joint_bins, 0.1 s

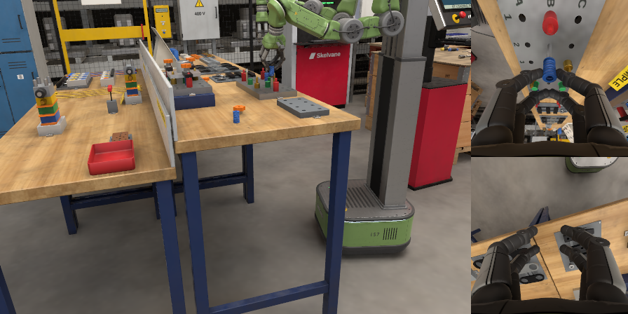R joints 26 10 91 15 111 158 -5, 511 -407 1071, 0 0 -100, 0 100 0, 36, tips 18 -26 146, 18 26 147, -18 26 147, -18 -26 147. L joints 12 -15 86 44 84 -146 -107, 519 184 1004, 11 -39 -92, 96 27 0, 16, tips 19 15 146, 18 -16 146, -18 -6 143, -18 5 143. Torso joints 731. Base. Camera 666 1796 1225, 1 -93 -37, -100 0 -4

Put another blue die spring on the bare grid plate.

128 128 128 128 128 128 128 72 128 128 128 128 128 128 128 128 128 128 128 128 128 126 123 133 124 132 124 1 128 128 128 128 128 128 128 128 128 128 128 128 128 128 128 128
